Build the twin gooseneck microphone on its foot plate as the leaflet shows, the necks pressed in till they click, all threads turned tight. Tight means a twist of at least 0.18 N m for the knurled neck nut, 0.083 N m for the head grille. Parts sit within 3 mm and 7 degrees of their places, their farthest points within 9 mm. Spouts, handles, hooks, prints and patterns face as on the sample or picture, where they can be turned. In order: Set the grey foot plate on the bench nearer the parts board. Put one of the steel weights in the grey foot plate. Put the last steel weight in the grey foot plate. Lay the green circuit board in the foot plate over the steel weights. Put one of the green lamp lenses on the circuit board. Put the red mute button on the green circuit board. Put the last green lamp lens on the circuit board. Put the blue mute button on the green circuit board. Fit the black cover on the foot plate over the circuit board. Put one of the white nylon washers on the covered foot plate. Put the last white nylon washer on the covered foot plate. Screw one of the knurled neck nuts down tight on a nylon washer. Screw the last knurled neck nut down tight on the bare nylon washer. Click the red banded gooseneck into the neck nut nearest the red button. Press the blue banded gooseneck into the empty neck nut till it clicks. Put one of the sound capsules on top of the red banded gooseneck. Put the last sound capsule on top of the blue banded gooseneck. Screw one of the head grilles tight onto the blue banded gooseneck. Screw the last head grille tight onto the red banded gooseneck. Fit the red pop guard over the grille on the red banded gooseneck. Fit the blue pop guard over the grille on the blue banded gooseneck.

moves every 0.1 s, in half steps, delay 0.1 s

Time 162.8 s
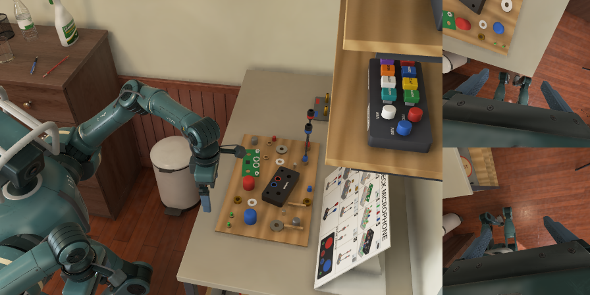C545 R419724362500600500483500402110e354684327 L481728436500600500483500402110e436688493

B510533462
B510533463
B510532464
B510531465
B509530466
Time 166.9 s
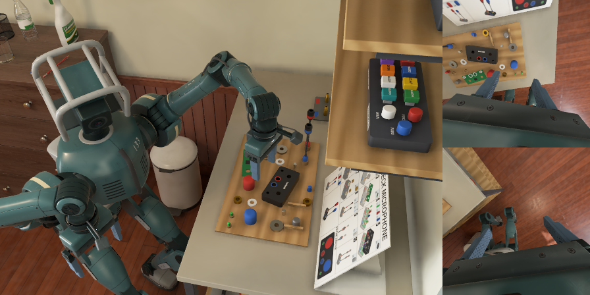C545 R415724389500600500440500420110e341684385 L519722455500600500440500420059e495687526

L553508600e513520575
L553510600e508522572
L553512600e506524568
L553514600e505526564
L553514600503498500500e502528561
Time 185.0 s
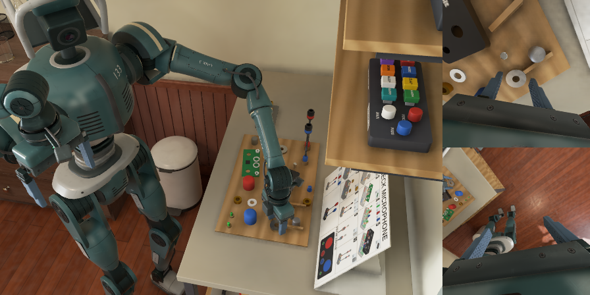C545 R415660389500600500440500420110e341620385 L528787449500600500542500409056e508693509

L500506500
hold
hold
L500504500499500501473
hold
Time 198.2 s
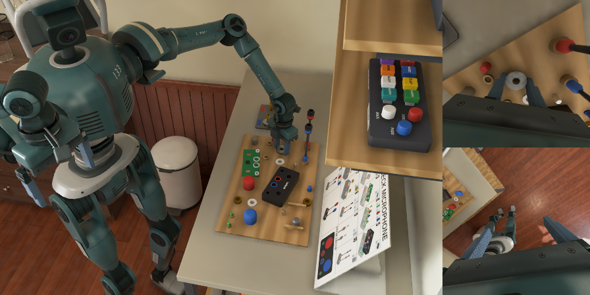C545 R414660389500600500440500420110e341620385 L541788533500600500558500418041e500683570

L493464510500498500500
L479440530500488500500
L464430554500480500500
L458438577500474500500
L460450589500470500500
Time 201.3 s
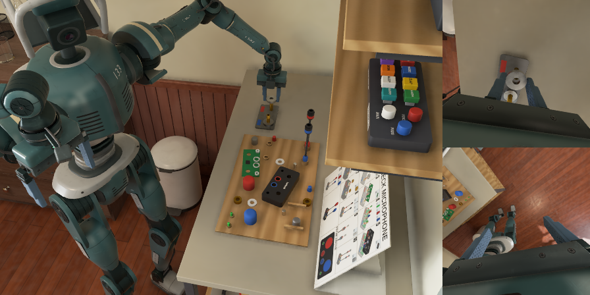C545 R415660389500600500440500420110e341620385 L537776593500600500597500477041e479674592

L501510501
L500510500
L500510500
L500510500
L500510500
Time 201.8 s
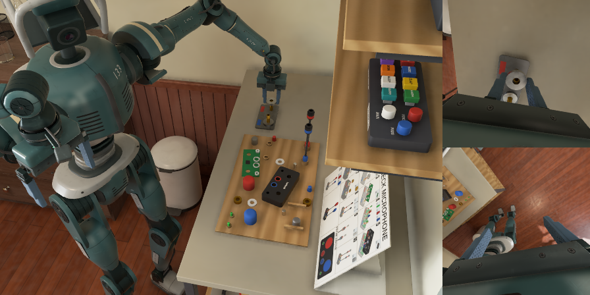C545 R415660389500600500440500420110e341620385 L537779593500600500597500477041e481674590

L500510500
L500510500
L500510500
L500510500
L500510500
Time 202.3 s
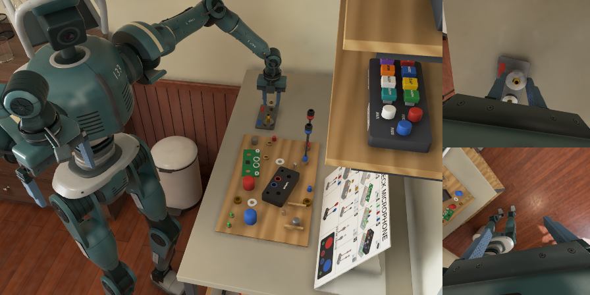C545 R415660389500600500440500420110e341620385 L537782593500600500597500477041e483675589

L500510500
L500510500
L499510501
L500510500
L500512500
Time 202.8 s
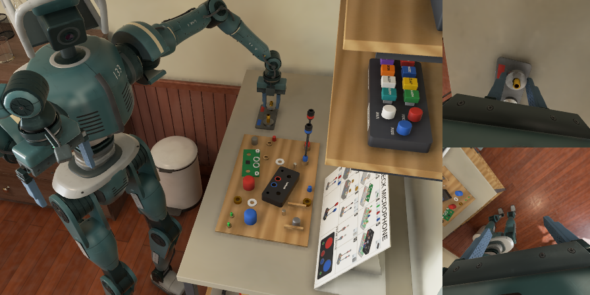C545 R415660389500600500440500420110e341620385 L537785593500600500597500477041e485676587

L500512500
L499510501
L500510500
L500510500
L500510500
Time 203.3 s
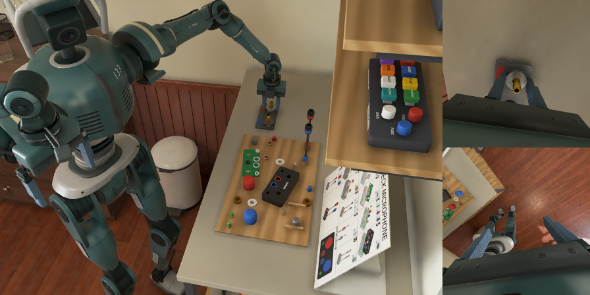C545 R415660389500600500440500420110e341620385 L537788593500600500597500477041e487678585

L500510500
L500510500
L500500500
hold
hold
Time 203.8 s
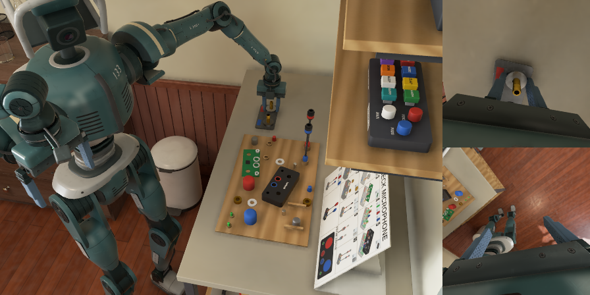C545 R415660389500600500440500420110e341620385 L537789593500600500597500477041e487678585

hold
hold
hold
L500500500500500500511
hold
hold
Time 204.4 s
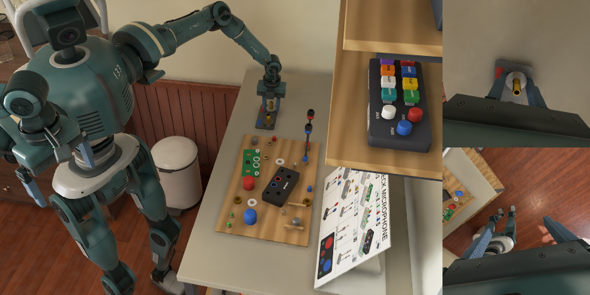C545 R415660389500600500440500420110e341620385 L537789593500600500597500477047e487678585

hold
hold
L500490500
L499474499
L500452497
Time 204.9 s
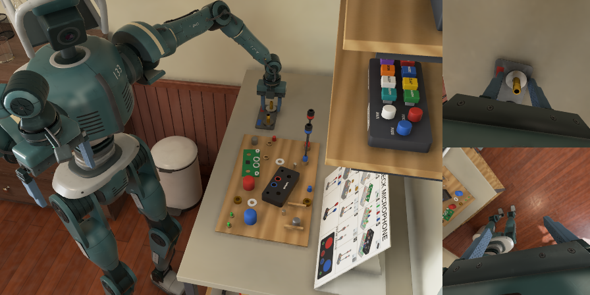C545 R415660389500600500440500420110e341620385 L537786593500600500597500477052e486677587

L499436493500500500524
L493440476500498500500
L483460452
L475482425499496501500
L470498408499494501500
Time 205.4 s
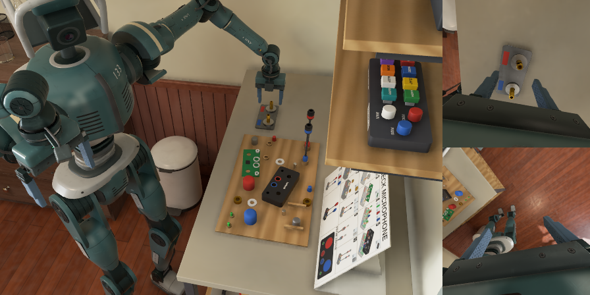C545 R415660389500600500440500420110e341620385 L534774583500600500598500478076e476672594

L467506400499494501500
L464508397500494500500
L464508397500494500500
L464506397497494500500
L465506398497494500500
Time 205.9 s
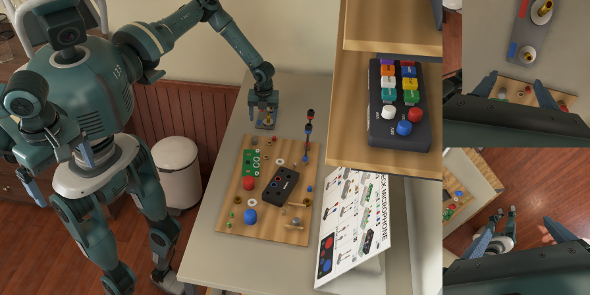C545 R415660389500600500440500420110e341620385 L524776557500600500599500483076e479672592

L465508398499494501500
L465508398500494500500
L465508398500492500500
L465510401
L467516408499494501500
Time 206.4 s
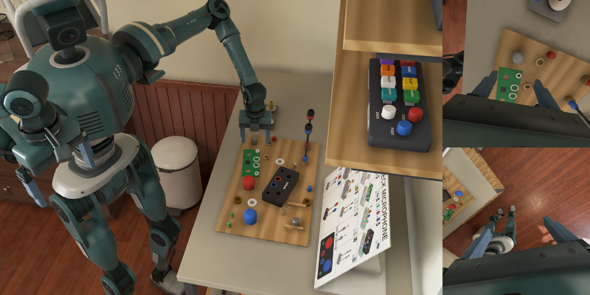C545 R415660389500600500440500420110e341620385 L515778530500600500599500489076e489677584

L474522429
L486528458
L493524482500498500500
L499512496
L500504500
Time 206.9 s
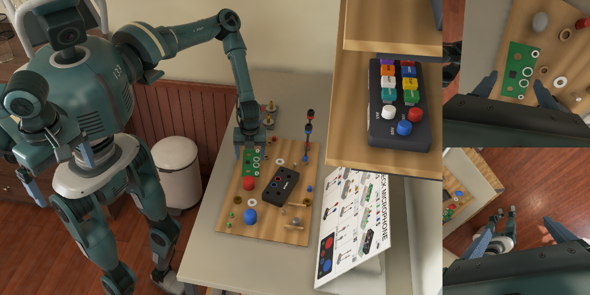C545 R415660389500600500440500420110e341620385 L511783520500600500600500491076e495682576

hold
L500500500
L503506500
L506514500
L506520500
L503522500e511502486
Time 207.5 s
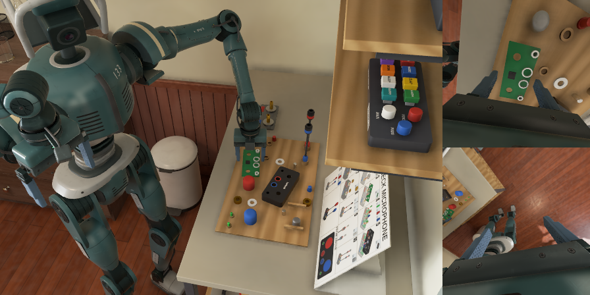C545 R415660389500600500440500420110e341620385 L512785520500600500600500491076e496683575

L500520500e510502487
L501512499
L500508500
hold
L500506500500500500478
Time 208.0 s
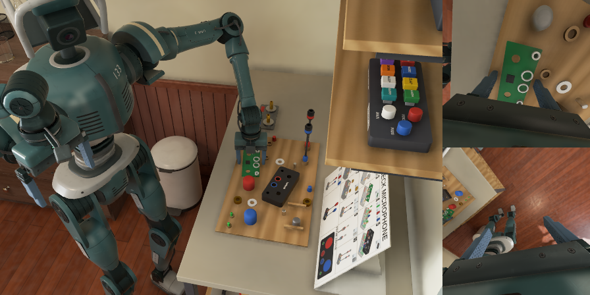C545 R414660389500600500440500420110e341620385 L512788520500600500600500491076e497683573

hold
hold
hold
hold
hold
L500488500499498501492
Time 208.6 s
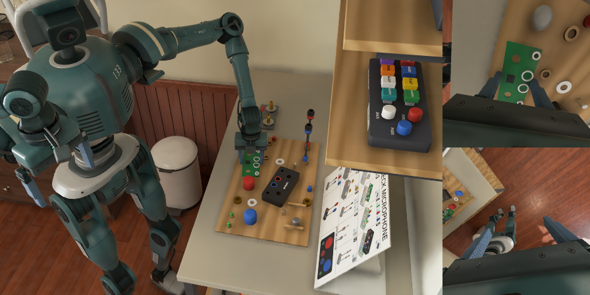C545 R414660389500600500440500420110e341620385 L513788520500600500600500491061e497684573

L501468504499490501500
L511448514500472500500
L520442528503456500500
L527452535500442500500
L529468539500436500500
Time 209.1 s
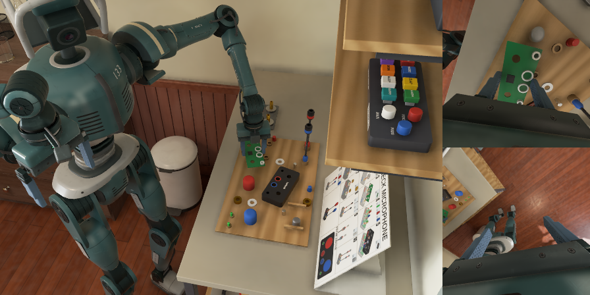C545 R415660389500600500440500420110e341620385 L516777525500600500598500521062e492678581

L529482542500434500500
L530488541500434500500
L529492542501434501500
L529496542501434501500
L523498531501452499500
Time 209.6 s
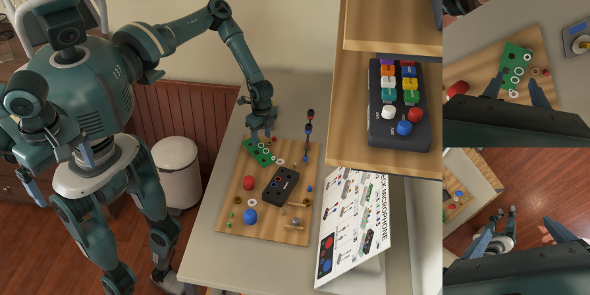C545 R415660389500600500440500420110e341620385 L524774535499600500568501573053e487676585

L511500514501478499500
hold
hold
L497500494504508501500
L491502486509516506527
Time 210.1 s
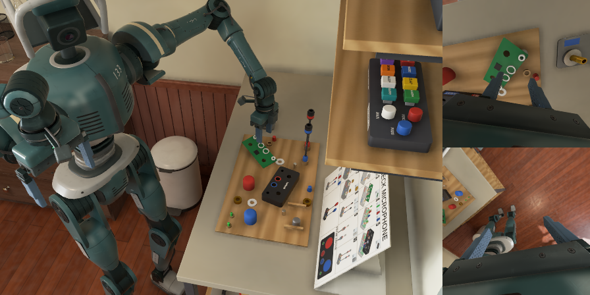C545 R415660389500600500440500420110e341620385 L525774537499600501562499579053e487676585

L486502475516526507500
L483502469520534508500
L484506468520538508500
L486514472518534507500
L490524482514522503500
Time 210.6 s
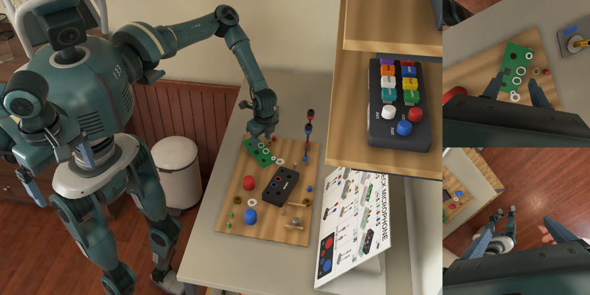C545 R415660389500600500440500420110e341620385 L521775530496598518582493557054e495680576

L494528492507512501500
L499520499
hold
hold
hold
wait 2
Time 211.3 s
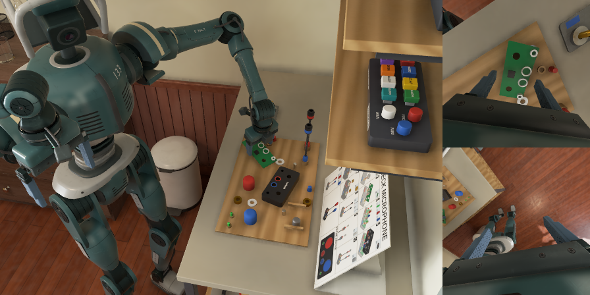C545 R415660389500600500440500420110e341620385 L520779529496598521585492553080e497683573

L499512504501500499496
L499522507503500497500
L499528507
L500526506
L500518506
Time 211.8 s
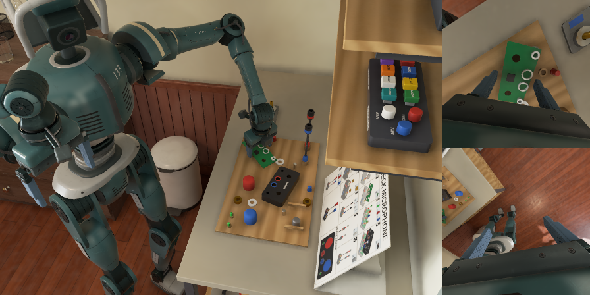C545 R415660389500600500440500420110e341620385 L520784530497597523584490553076e498685572

hold
hold
L500498500500500500478
hold
hold
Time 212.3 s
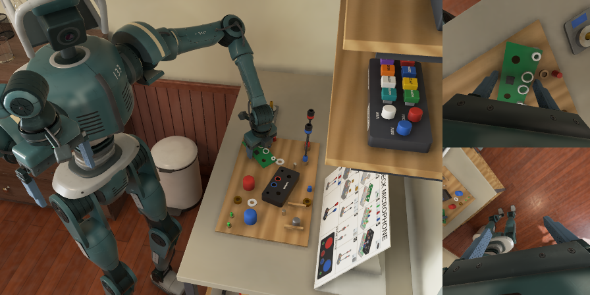C545 R415660389500600500440500420110e341620385 L520785530497597523584490553065e498685572

hold
hold
hold
L500500500500500500492
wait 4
L500482500
L501462501500498500500
L509444508499482499500
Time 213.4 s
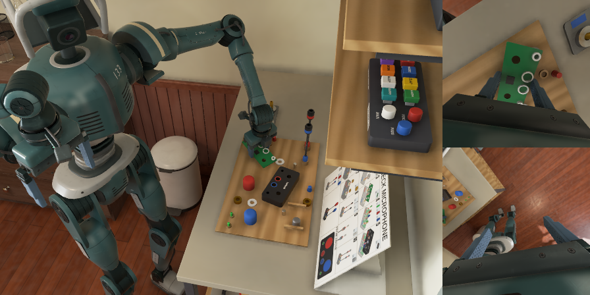C545 R415660389500600500440500420110e341620385 L520782530497597523584490553061e497683573

L513436521497464500500
L520438531496450499500
L523448537494440497500
L527456538494436497500
L527462538494436497500
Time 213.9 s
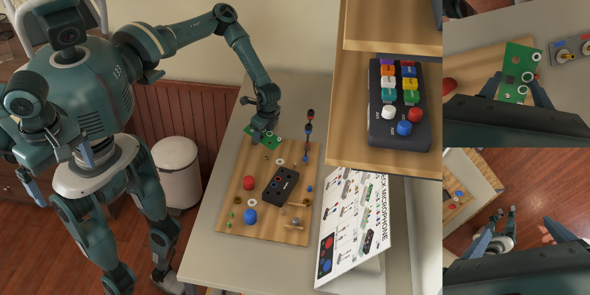C545 R415660389500600500440500420110e341620385 L525767537491598516557492582061e490677582

L529468539496436496500
L529472539497436494500
L529478539497436494500
L529484539497436494500
L530492541497436494500
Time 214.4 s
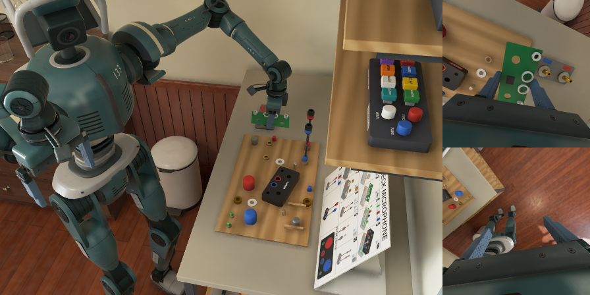C545 R415660389500600500440500420110e341620385 L532760547489599506501495600061e485674587

L530498541500436494500
L530506541501436493500
L530512541501436493500
L530518541501436493500
L531524542501438493500
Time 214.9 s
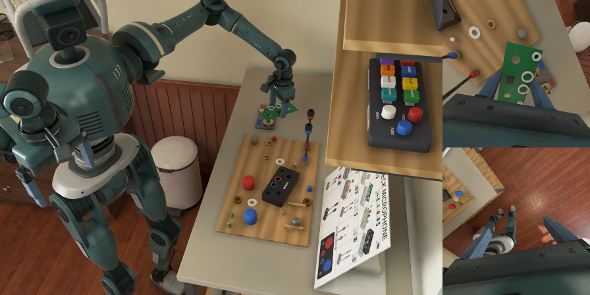C545 R415660389500600500440500420110e341620385 L540761558493600499444497583061e484673588

L530530544501438493500
L529534542503436494500
L527538541503438494500
L526540537504444496500
L520540528504458496500
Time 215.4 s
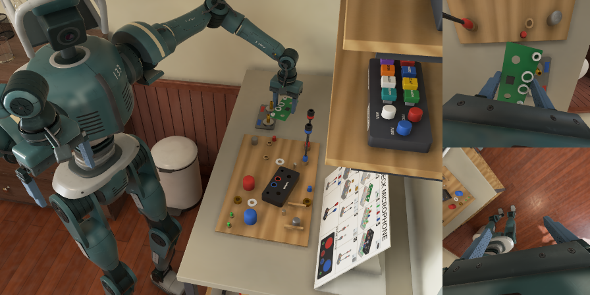C545 R415660389500600500440500420110e341620385 L548770569499600499408499539061e487676585

L511534517503474497500
L506520508501488499500
hold
hold
hold
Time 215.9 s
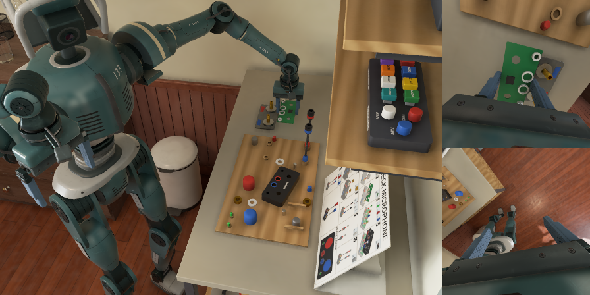C545 R415660389500600500440500420110e341620385 L550776572500600500403500523061e489678583

L487500507
L473500516
L456500527
L446500529
L441502534
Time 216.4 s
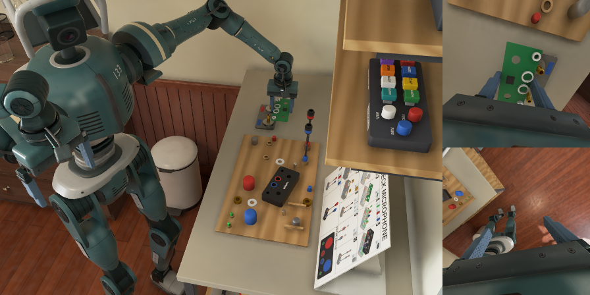C545 R415660389500600500440500420110e341620385 L542776577500600500403500523061e484674588

L442504533
L454508527
L469508517
L483506509
hold
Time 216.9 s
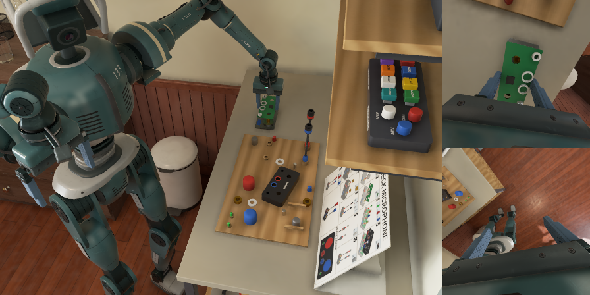C545 R415660389500600500440500420110e341620385 L532777583500600500403500523061e479670592

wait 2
L503500500
hold
L503502500
L503506500
L500510500
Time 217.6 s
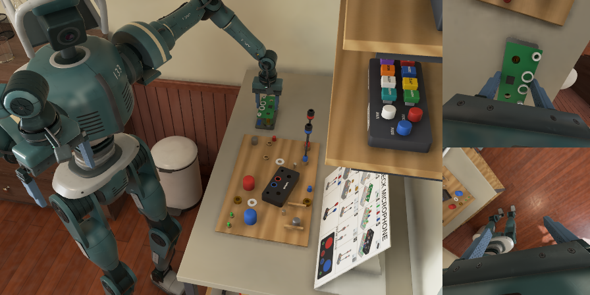C545 R415660389500600500440500420110e341620385 L532778583500600500403500523061e479670592

L499512501
L499512501
L500510500
L500510500
L500512500
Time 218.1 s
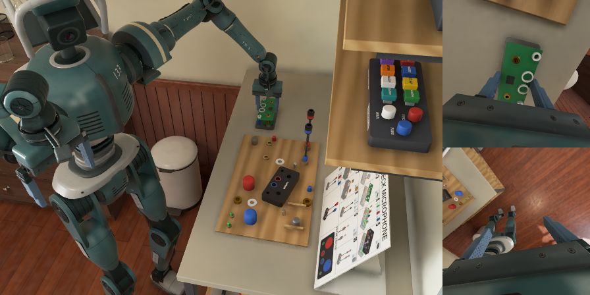C545 R415660389500600500440500420110e341620385 L532781583500600500403500523061e481672591

L500512500
L500510500
L500510500
L500510500
L500510500
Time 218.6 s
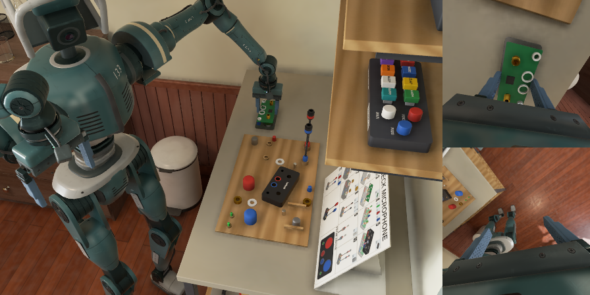C545 R415660389500600500440500420110e341620385 L532784583500600500403500523061e482673589

L500510500
L500512500
L500512500
L500512500
L500510500
